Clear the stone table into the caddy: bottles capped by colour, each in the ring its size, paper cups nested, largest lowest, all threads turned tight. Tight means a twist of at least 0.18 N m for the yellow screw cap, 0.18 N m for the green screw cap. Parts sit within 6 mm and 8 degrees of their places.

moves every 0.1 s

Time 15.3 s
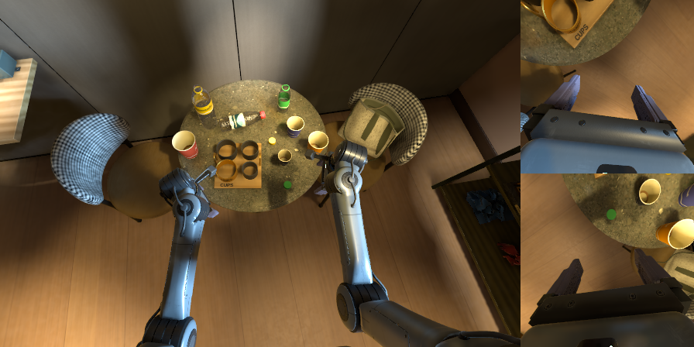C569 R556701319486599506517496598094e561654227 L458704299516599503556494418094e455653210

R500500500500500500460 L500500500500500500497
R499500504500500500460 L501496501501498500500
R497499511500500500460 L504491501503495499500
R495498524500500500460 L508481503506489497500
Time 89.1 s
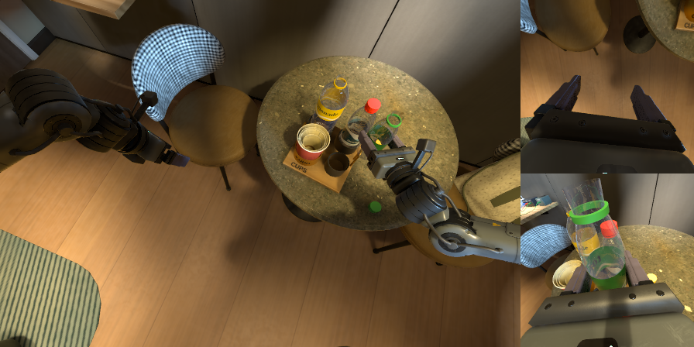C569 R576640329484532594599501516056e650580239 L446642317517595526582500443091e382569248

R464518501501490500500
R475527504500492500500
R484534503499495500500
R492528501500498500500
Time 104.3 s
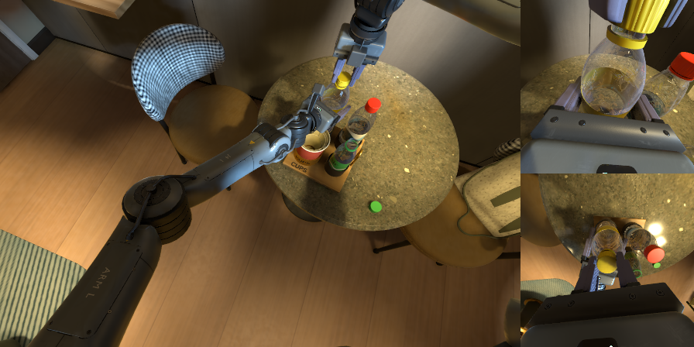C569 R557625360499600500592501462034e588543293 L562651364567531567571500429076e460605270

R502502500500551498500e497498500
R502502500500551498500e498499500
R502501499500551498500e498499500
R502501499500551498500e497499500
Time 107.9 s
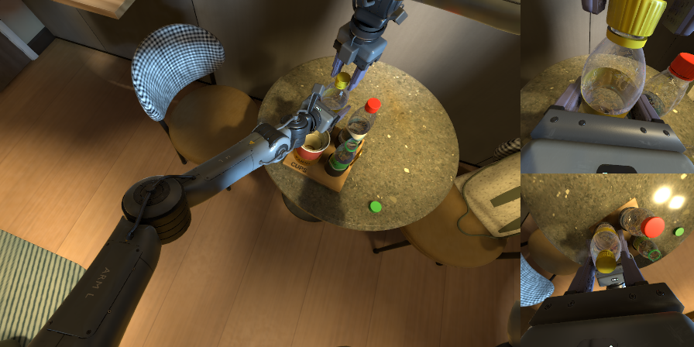C569 R558625359501600500571499429048e585537291 L561651364567531567571500429076e460605270

R499500500499450500500e501504501
R500501500500451500500
R500500500500451500500e500499500
R500499500499452500500e501503501
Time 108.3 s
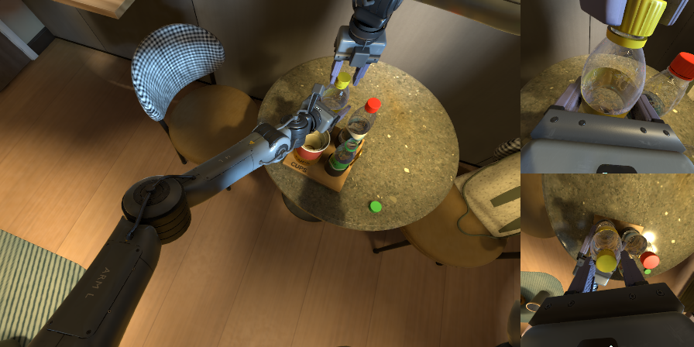C569 R558625359501600500599499488048e585538291 L561651364567531567571500429076e460605270

R500500501500460500500
R500500500500470500500
R500500500500484500500
R500500500500495500500
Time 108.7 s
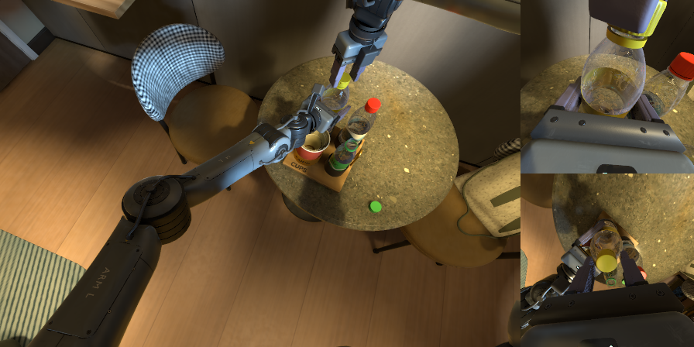C569 R558625360501600501594499533048e585537291 L561651364567531567571500429076e460605270

hold
hold
R500500500500501500460
R500500500500500500460
R500500500500500500460
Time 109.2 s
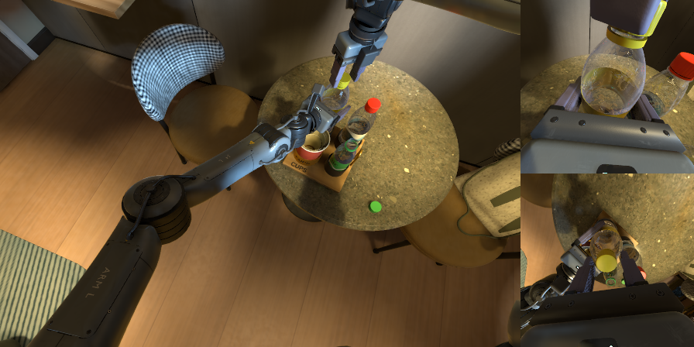C569 R558625359501600500594499533045e585537291 L561651364567531567571500429076e460605270

R500500500500500500460
R500500500500500500466
hold
R500500500500502500500
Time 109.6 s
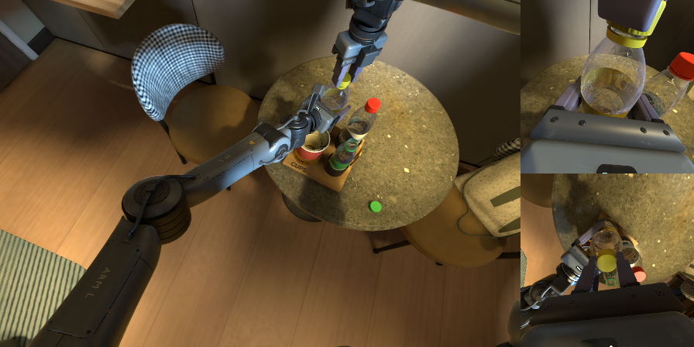C569 R558625359501600500594499533034e585537291 L561651364567531567571500429076e460605270

R500502500500510500500
R500505500500520500500
R500506500500530500500
R500506500501538500500
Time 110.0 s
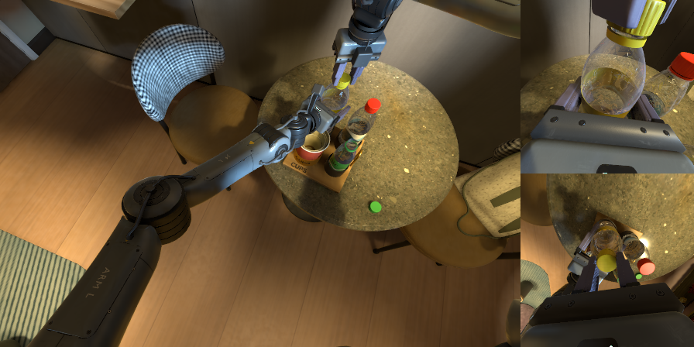C569 R558625359501600499600499498034e585539292 L561651364567531567570500429076e460605270

R501507500501541500500
R501507500501542500500
R501507500502542500500
R501507500502542500500e506506501
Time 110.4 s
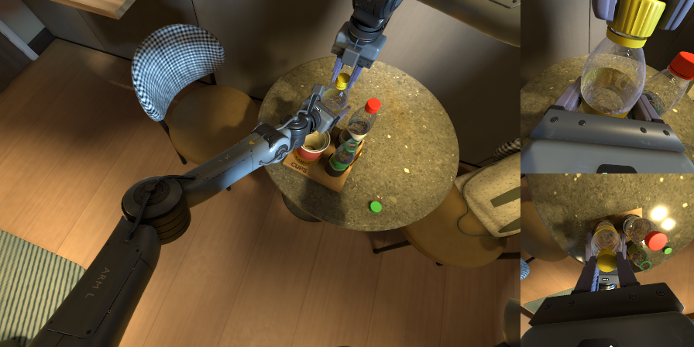C569 R557625359501600499580499439034e586543293 L561651364568531567570500429076e460605270

R502507501502542499500e503502500
R502507501502542499500e505501499
R502507500502542499500e505502500
R502507500502542499500e506504500
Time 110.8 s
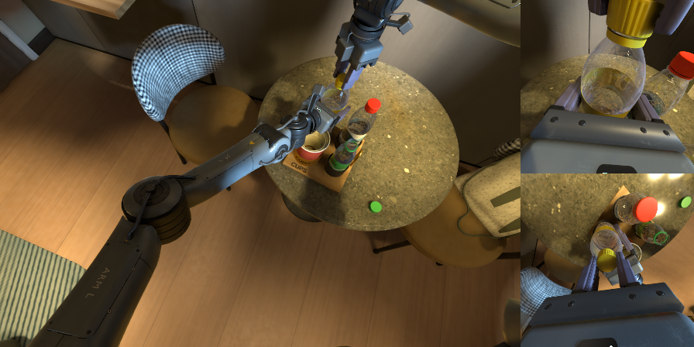C569 R557626359499600498528498404034e586543293 L562651364568531567570501429077e460605270

R502507500502542498500e505502499
R502506501502542498500e505502499
R503506500502542498500e505500499
R503506500502542498500e504501500
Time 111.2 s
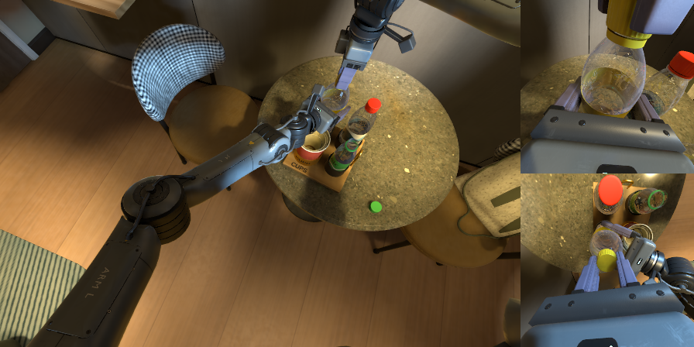C569 R557626359498600498466498406034e587544293 L561651364568531567570501429077e460605270

R503506500502542497500e503501500
R503506500502541497500e502502501
R504506500501531497500
R500500499499489501500 L500500500500499500500
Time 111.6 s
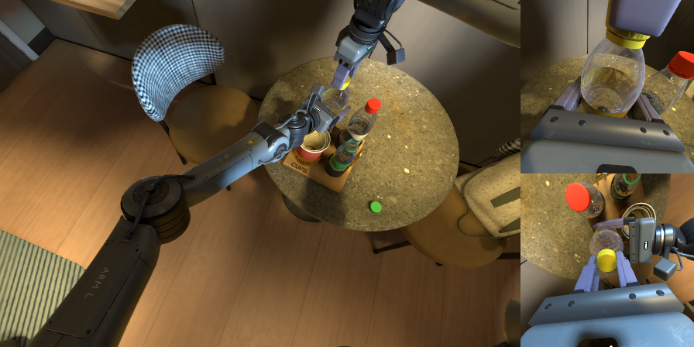C569 R557626360498600500431499427034e588544293 L562651364569531566569500427077e459605270

R500500498
R499500498500492500500 L500501499
hold
hold
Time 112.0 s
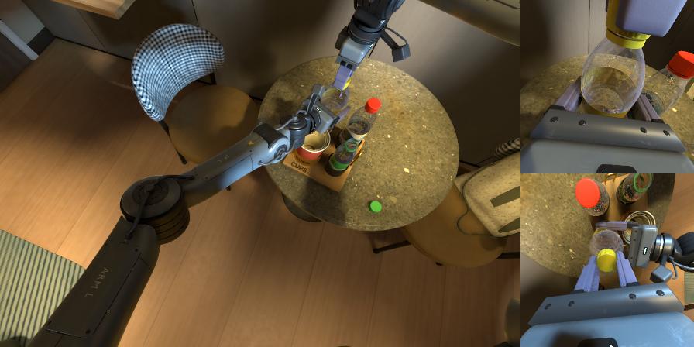C569 R557626360498600500443499418034e588543293 L561651364568531567570500429076e459605271

R500503500499508500500
R500506500499516500500
R500506499499520500500e501502500
R500506498500519500500e502500500
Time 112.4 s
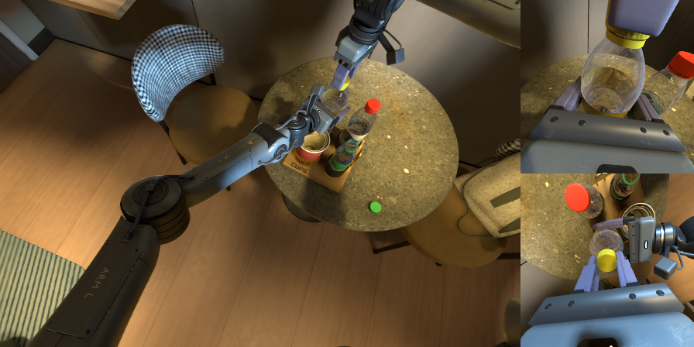C569 R557626360498600499429498430034e587544293 L561651364569531566569500428077e459605270

R500506498500512500500e502502500
hold
hold
R500506498500504501500
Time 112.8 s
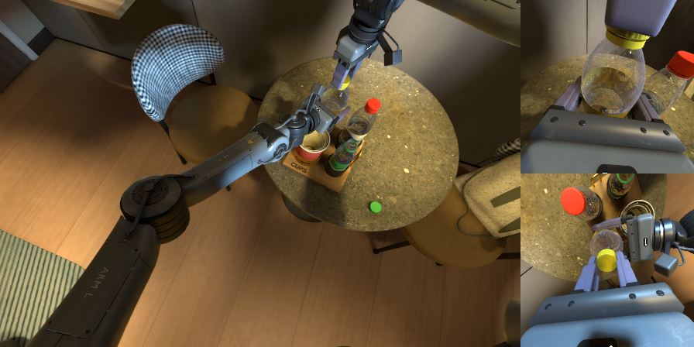C569 R557626360499600499424499435034e587543293 L562651364569531565569500427076e459605270

hold
hold
R500503499
R500501499500503501514 L499500500500498500515
R500500499
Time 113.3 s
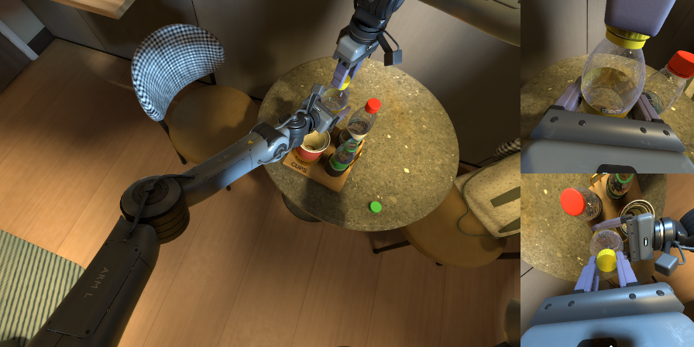C569 R557626360499600499423499436034e588543293 L562651364569531565569500427076e459605271

hold
hold
hold
hold
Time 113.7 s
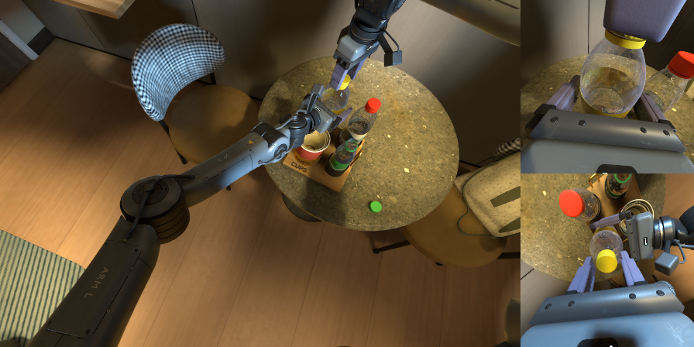C569 R557626359498600499422498438048e588543293 L561651364568531566570500428091e459605271

L500500499
R499497500 L498499497
R500492500500499500508 L494498494
R500484500500495500500 L488495489
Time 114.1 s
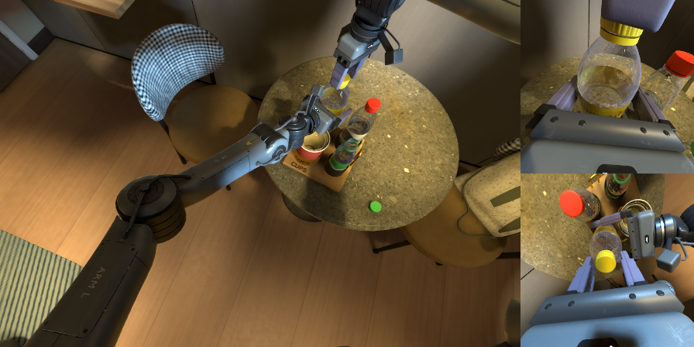C569 R557624359498600499422498437048e588543293 L560650362568531567570500428091e456605271

R501478499500488500500e494482495 L483493484
R503477495500472500500e497474490 L479491480
R508479490500457500500e504474488 L477490476500501500497
R513488484501451500500e516479486 L479493466500501500496
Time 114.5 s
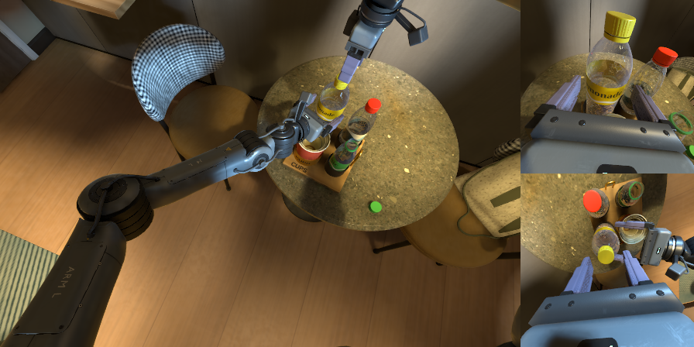C569 R558616358498600499445498416056e588533289 L553647355568531567570500428091e440605271

R517499478501450500500e525483483 L482497457
R520509470500450500500e534493483 L484501452
R520516466500450500500e542503484 L486501455500500500497
R520522462501449500500e544508483 L490501467
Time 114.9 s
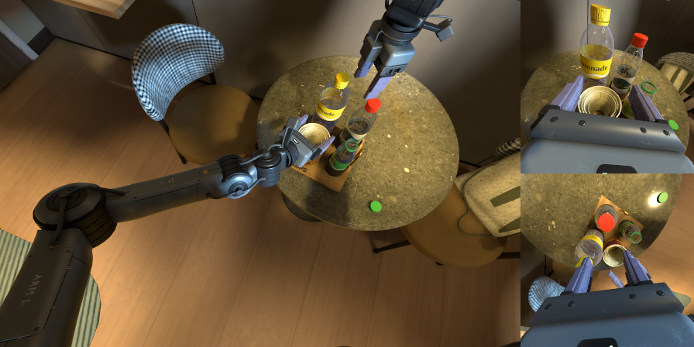C569 R567617345499600499528499404056e603530282 L544646334568531566570500428084e424606267

R521526459501449500500e545514481 L494501480500500500497
R521529456500450500500e544519480 L498502491
R521532455500450500500e543523479 L500501497500500500497
R521534454500449500500e541528478
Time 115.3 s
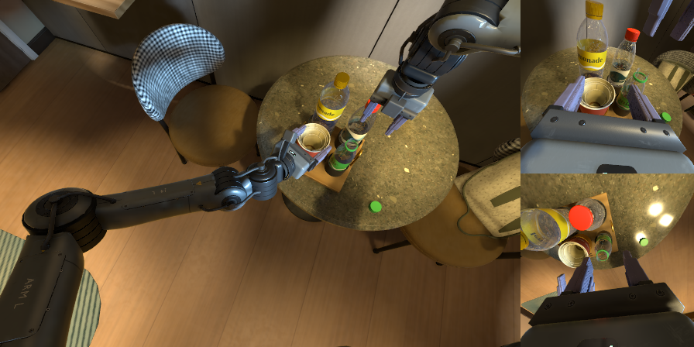C569 R576630326500600500587500452056e622538273 L542646328568531566570501428078e421607266

R521535454500449500500e537529477 L500500501500500500497
R521535457500450500500e535532475
R521535460501450500500e530533474 L500500500500500500497
R520536463501449500500e527535473
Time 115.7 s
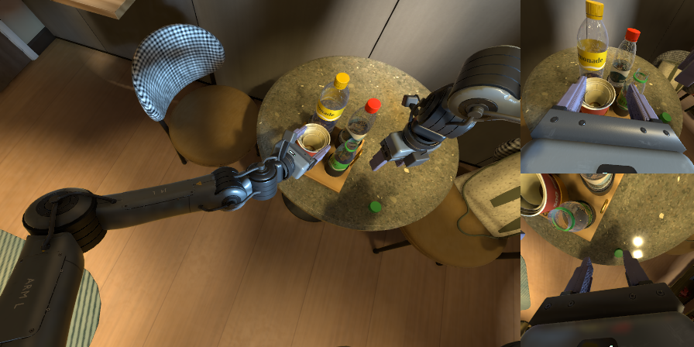C569 R586646306500600500596500527056e638552261 L542646329568531566570501428072e421607266

R519537466500449499500e522537475 L500500500500500500497
R518540472500450499500e519535476
R516542478500451500500e514531480
R513542484500456500500e507522489
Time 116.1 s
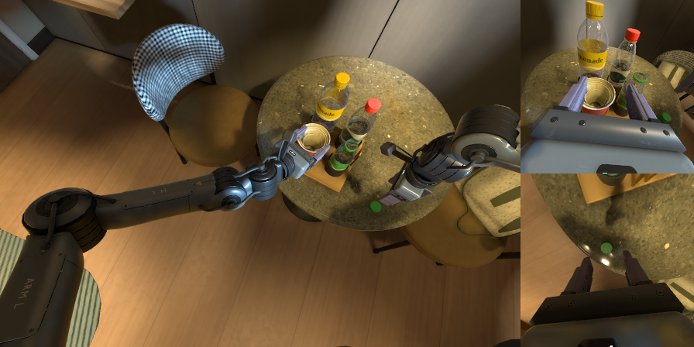C569 R593664294500600501551499586056e646567251 L542646329568531566570501428069e421607266

R509538490500463500500e502515496 Le500501500
R504528496500474500500e500510499
R501518499500485500500e499508501
R500509500500493500500
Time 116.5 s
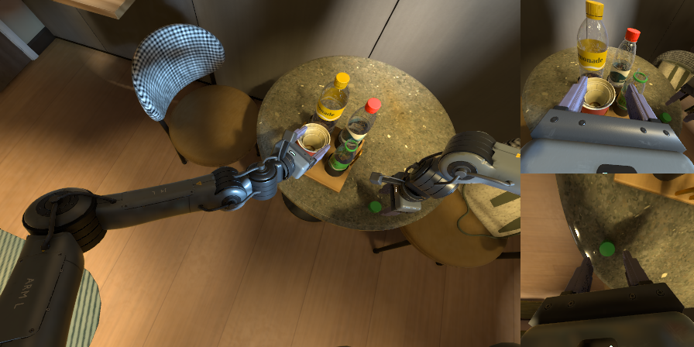C569 R596677291500600501512499599056e646572250 L542646329568531566570501428069e421607266

hold
hold
hold
R500504500
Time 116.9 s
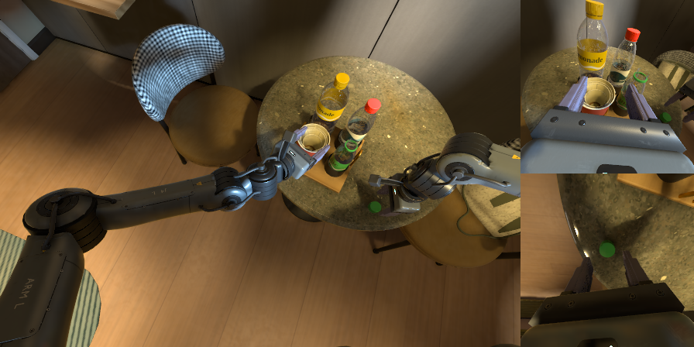C569 R596678291500600501510499599056e646573250 L542646329568531566570501428069e421607266

R500510500
R500518500
R500523500
R499522500
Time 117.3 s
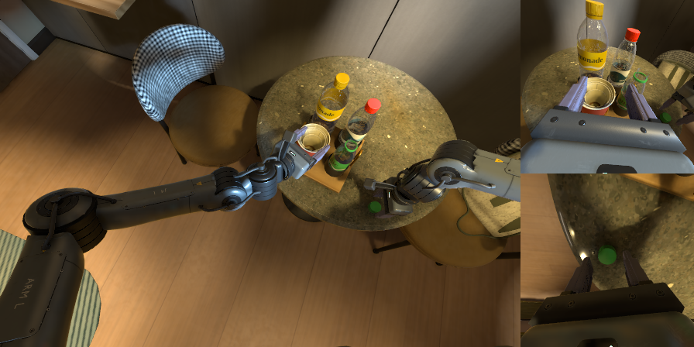C569 R596685291500600500510500599056e645575253 L542646329568531566570501428069e421607266

R500519500500500500460
R501513500500500500460
R500507500500500500460
hold
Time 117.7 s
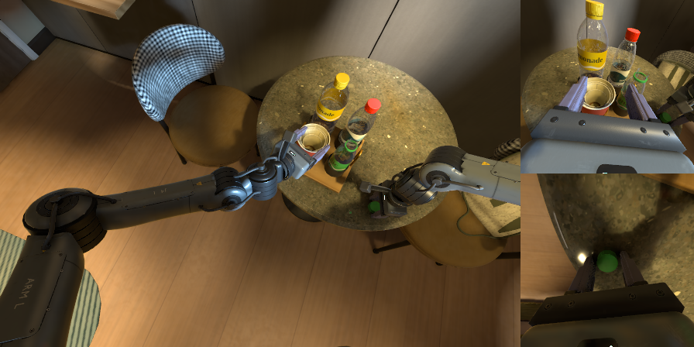C569 R596691291500600500510500599040e643576256 L542646329568531566570501428069e421607266

R500500500500500501460
R500500500500500501466
R500500500500500500500
R500500500
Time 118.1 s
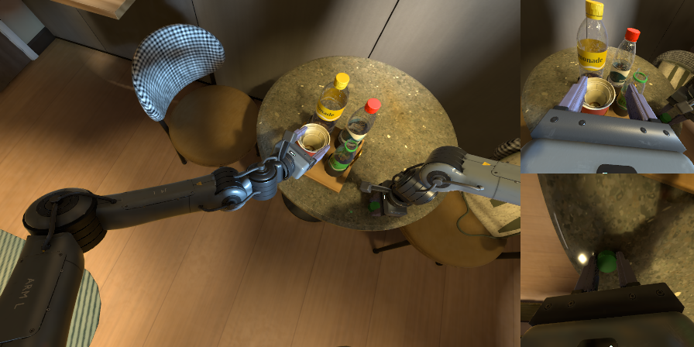C569 R596691291500600500510500599034e643576256 L542646329568531566570501428069e421607266

hold
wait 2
R500497500 L500501496
R500492501 L501503490
R501487503 L503507481
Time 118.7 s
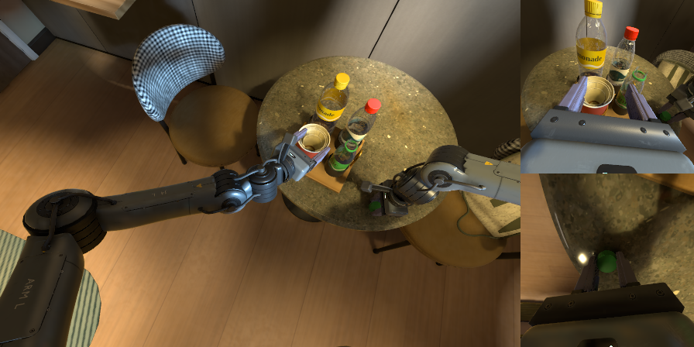C569 R596689291500600500510500599034e644576255 L542647327568531566570501428069e421608265

R503482507 L505512474500499499500
R509475521 L510521471
R515469535 L517528472500499500500
R520470545 L523528483
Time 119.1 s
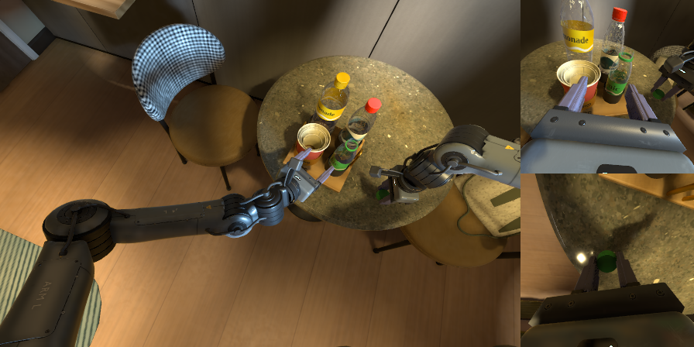C569 R599679300499600500510500599034e645573254 L546655315567531567571500429069e424615262

R522474549 L526526494
R520480544 L524521504
R516485536 L521516510
R511490525 L516511511
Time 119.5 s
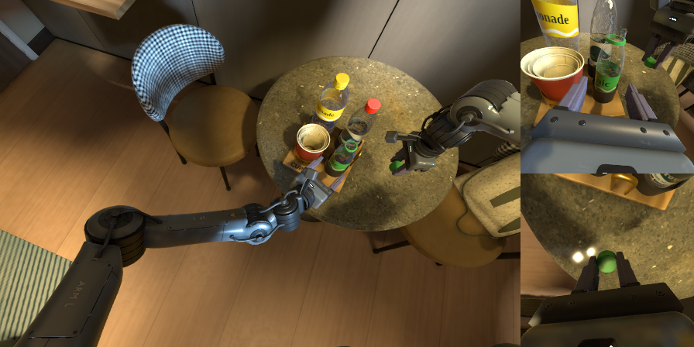C569 R608669319499600500510500599034e641570260 L557665315567531567571500429069e436621261

R507492515 L511506508
R503496507 L505503504
hold
hold
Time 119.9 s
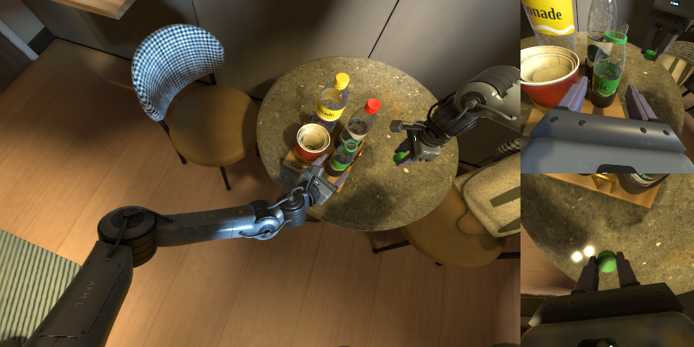C569 R610667323499600500510500599034e640570262 L560667317567531567571500429069e440622261

hold
L503501503
L506502506
L511504510
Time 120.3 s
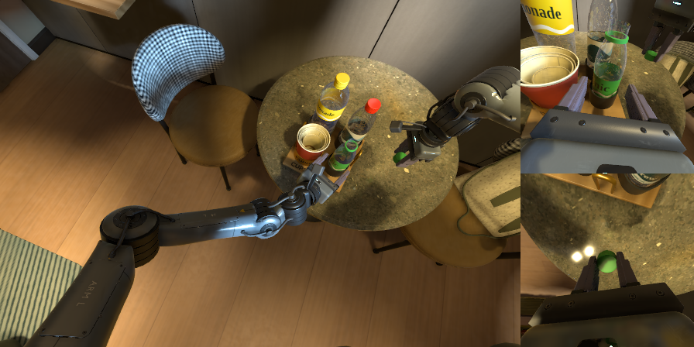C569 R610667323500600500510500599034e640570262 L561667319567531567571500429069e442622261

L514506514499500500500
L516507516
L516507516500500500497
L513506513500500500496
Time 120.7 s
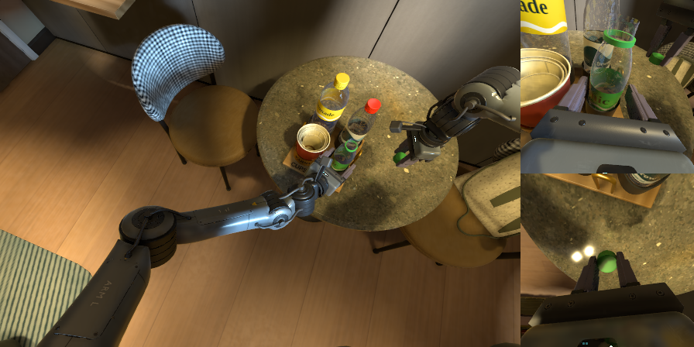C569 R610667323500600500510500599034e640570262 L568670325567531567571500429069e451622261

L510505510
L506503507
L504501504500500500497
hold
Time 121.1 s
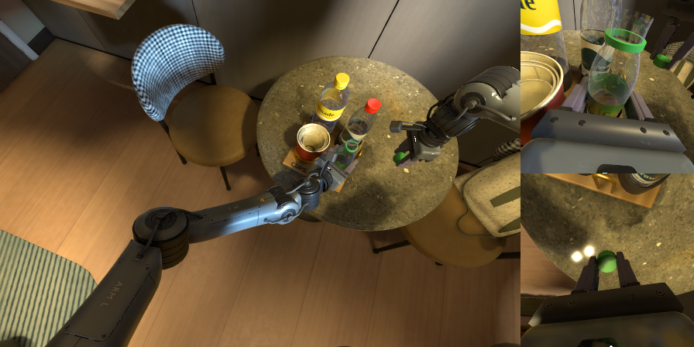C569 R610667323500600500510500599034e640570262 L571672329567531567571499429062e456622261

L500500500500499500497
hold
L500501500500500500497
hold
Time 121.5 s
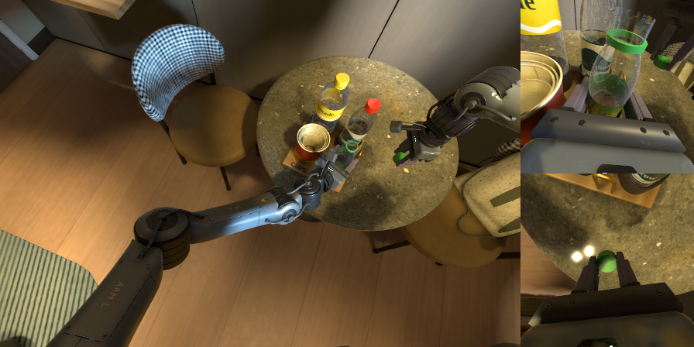C569 R610667323500600500510500599034e640570262 L571672329567531568571499430059e457622261

hold
R495496500
R489491500500499500500 L500501500500500500497
R481483500501495499500 L499501500500500500496
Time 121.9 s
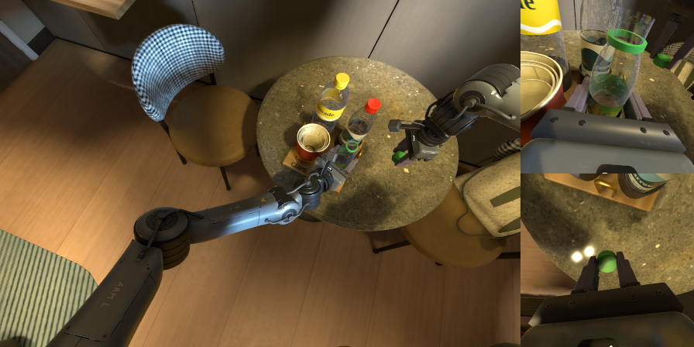C569 R608665323500600500509500600034e639569262 L571672329567531567571499430057e457622261

R473474502503489499500e497488504 L499501500499500499508
R466465505504484499500
R462459507505480498500e490480511 L500501500500500500508
R461459508505477497500e487474513
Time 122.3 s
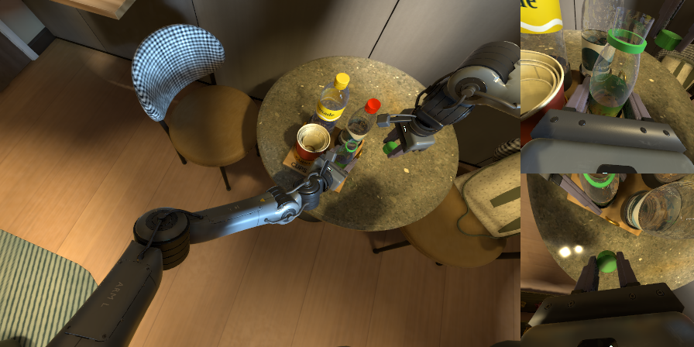C569 R593651325501600507486493599034e637563266 L571672329567531567571498430056e456622260

R461462507505476498500e484470513
R461473501505477498500e487477510 L499501500500500500508
R462486496505479498500
R465498492505480498500
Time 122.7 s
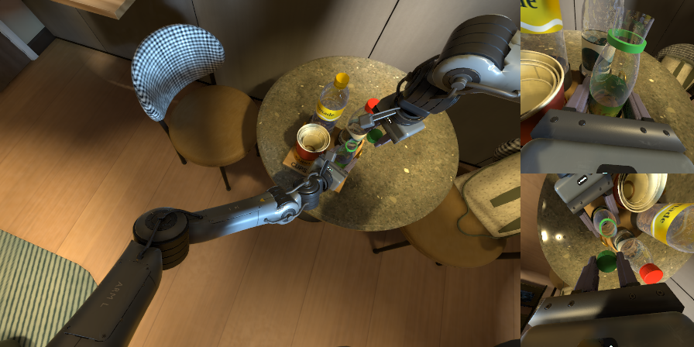C569 R578639326501599515456488589034e630553271 L571671329567531567571498430056e456622260

R471504491505482499500 L500501500
R481505494503488500500
R491504497501495500500
R497502499
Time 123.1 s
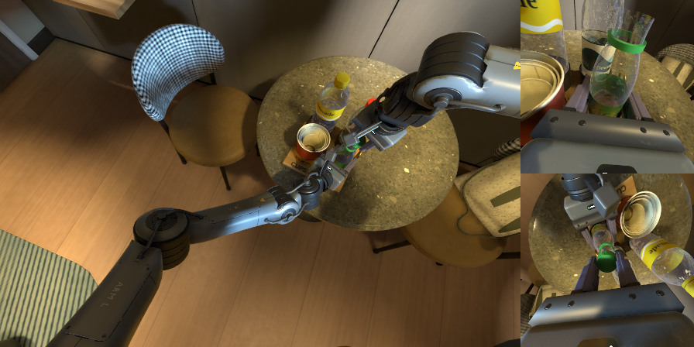C569 R567640323499598520437484576034e628553273 L571671329567531567571498430056e456622260

R499501500
R500500500500500500500
R500500500
R500501500
R501504500
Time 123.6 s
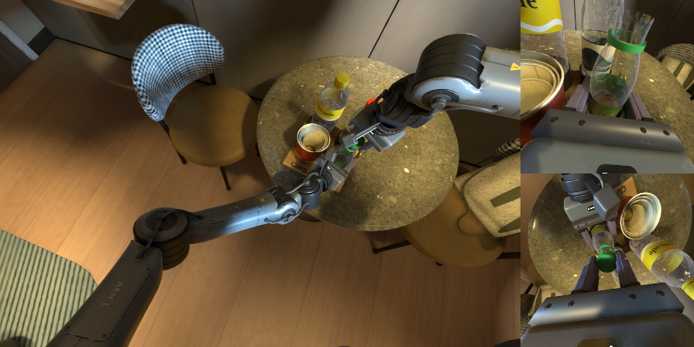C569 R567640323499598520437484576034e628553273 L571671329567531567571498430056e456622260

R501507500
R501507501
R500505501
R500503501
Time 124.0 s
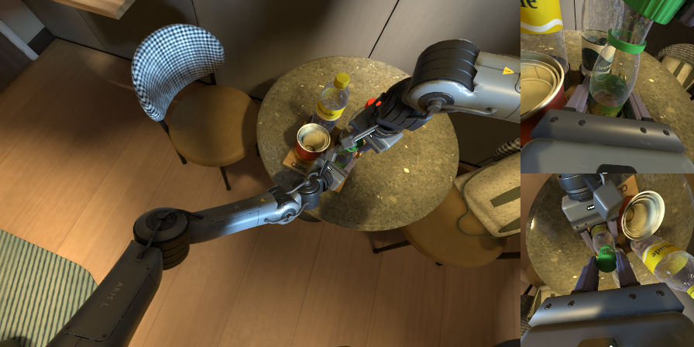C569 R567643324499598520437484576034e628554274 L571671329567531567571498430056e456622260

R500502502
R500501503
R500501504
R500501503496500500500
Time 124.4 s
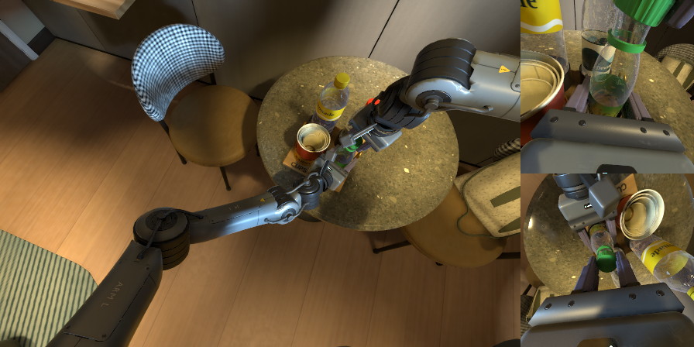C569 R567644325499598519437484576034e627555274 L571671329567531567571498430056e456622260

R500502501492500500500
R500502500491500499500
R500502500491500499500e487495510
R500502499491500500500
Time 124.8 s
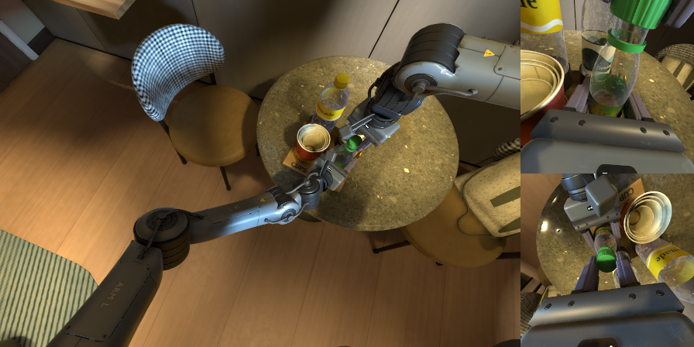C569 R567645325500600506437495577034e623554278 L571672329567531567571498430056e456622260

R500501499492500500500e489493507
R500502499
R500501500499500500500e496494501
hold
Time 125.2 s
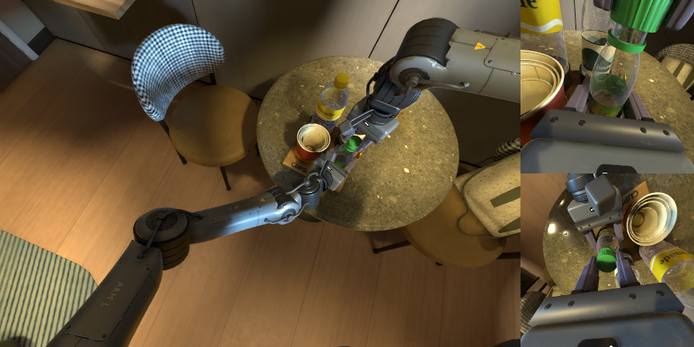C569 R567645325500600500437500577034e620551280 L571671329567531567571498430056e456622260

hold
hold
R500502499500512500500
R500504499500526500500
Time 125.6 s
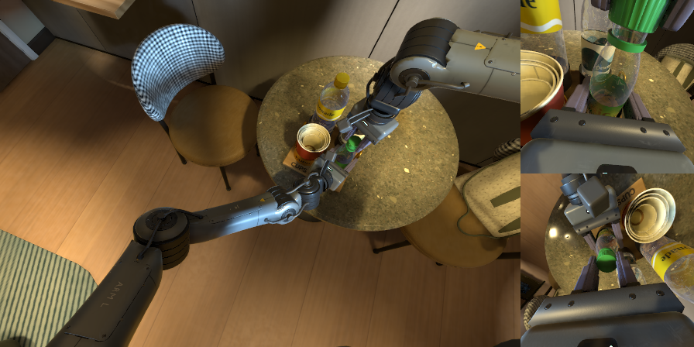C569 R567646325499600500447499585034e620551280 L571671329568531567571498429056e456622260

R500504500499539500500
R500502500499548500500
R500503500500553500500e502505500
R500503500500554500500
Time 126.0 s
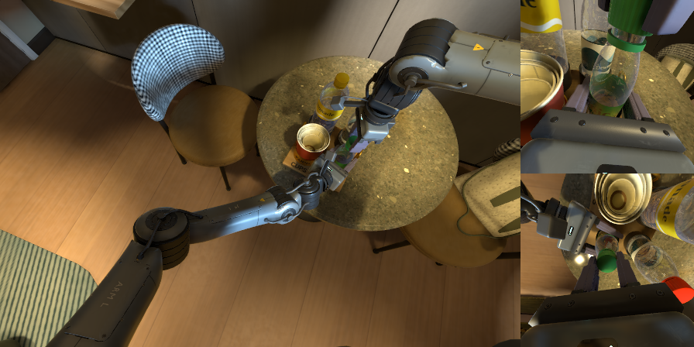C569 R567646325500600500518500598034e620554280 L571672329568531567571498430056e456622260

R500503500500553500500e500501500
R500503500500553500500e499498500
R500503500500553500500
R500503501501553500500
